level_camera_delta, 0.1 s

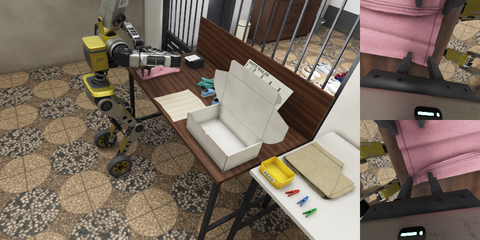R -178 1011 1703, -7 99 12, 86 0 51, 40. L -233 1012 1797, 7 99 -12, -86 0 -51, 40. Base. Camera 1824, 5 64 76, 100 -8 0

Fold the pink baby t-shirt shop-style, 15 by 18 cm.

R501509501 L501508500 B500500500
